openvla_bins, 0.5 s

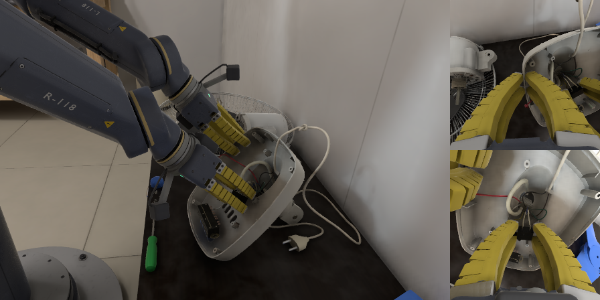R 25 88 562, 63 54 57, 56 19 -80, 26. L 34 -11 641, 66 60 45, 14 49 -86, 0. Camera 432, 5 -88 -46

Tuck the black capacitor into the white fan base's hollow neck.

136 118 128 85 93 87 46 128 128 128 128 128 128 1
